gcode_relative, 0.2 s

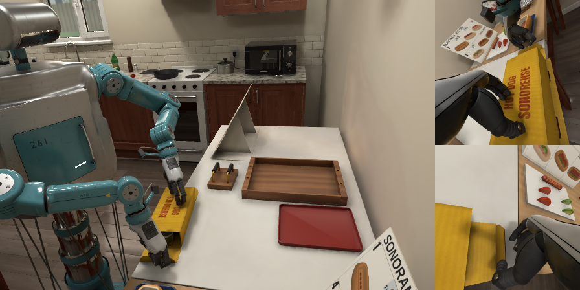R 459 69 29, -34 0 -94, 94 -3 -34, 28, tips 16 17 107, 16 77 107, 6 43 74. L 327 263 77, 1 -1 -100, -95 30 -1, 59, tips 15 -8 124, 21 -82 125, 4 -82 125. Base. Camera 1086 -250 670, -66 63 -41, 71 70 -7

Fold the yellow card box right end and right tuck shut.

T1 G91 G1 X0.0 Y0.0 Z0.0 A0.0 B0.0 C0.0 S28.3
T2 G91 G1 X0.2 Y0.1 Z-1.3 A0.0 B0.0 C0.0 S61.3
T2 M100 (index) -0.6 -1.0 -0.3
T2 M100 (middle) -0.1 -1.0 0.7
